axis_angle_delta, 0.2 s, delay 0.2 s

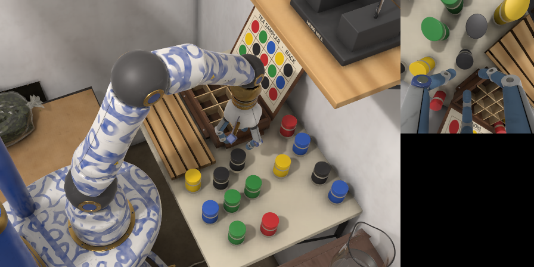R 461 -73 963, 1 0 -100, 4 100 0, 49, tips 0 -33 147, 28 16 146, -28 16 147. Base. Camera -131 -556 2054, 39 42 -82, 74 -67 1

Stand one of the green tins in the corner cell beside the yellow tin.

position: -4.2 -8.6 -0.6; rotation: 0.10 0.99 -0.11 0.4; gripper: 4.9; thumb: 0.0 0.0 0.0; index: 0.0 0.0 0.0; middle: 0.0 0.0 0.0
base: 0.0 0.0 0.0
